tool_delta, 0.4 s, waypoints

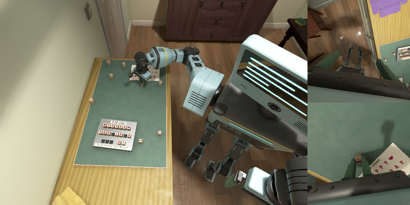R -74 905 737, -1 100 -1, -74 0 67, 17. L 251 503 35, 0 100 0, -84 0 53, 110. Base. Camera 949, 0 84 54, 100 0 0

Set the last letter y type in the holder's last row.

R554479452500500514483 B500500500
